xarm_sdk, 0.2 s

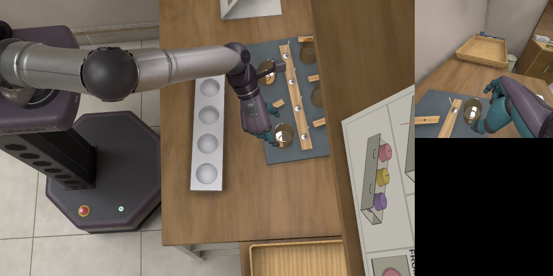R 669 -120 905, 47 -5 -88, -10 -100 0, 45, tips 15 5 125, 15 88 126, 6 43 74, -10 41 66, -22 39 60. Base. Camera 557 -516 2010, -6 33 -94, 100 -5 -8
arm.set_servo_cartesian([669.4, -120.5, 904.8, 180.0, -28.5, -5.7])
arm.set_gripper_position(402)
arm.move_thumb(15.3, 5.0, 124.7)
arm.move_index(15.4, 87.6, 125.6)
arm.move_middle(5.9, 43.3, 74.1)
arm.move_ring(-10.1, 40.7, 65.6)
arm.move_little(-21.5, 39.0, 59.7)
base.move(0.0, 0.0, 0.0)

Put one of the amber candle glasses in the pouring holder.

arm.set_servo_cartesian([684.2, -122.3, 876.0, 180.0, -28.4, -5.7])
arm.set_gripper_position(390)
arm.move_thumb(15.3, 5.0, 123.7)
arm.move_index(15.4, 88.6, 125.6)
arm.move_middle(5.9, 44.3, 74.1)
arm.move_ring(-10.1, 40.8, 65.5)
arm.move_little(-21.1, 39.7, 59.3)
base.move(-0.1, -0.2, 0.0)
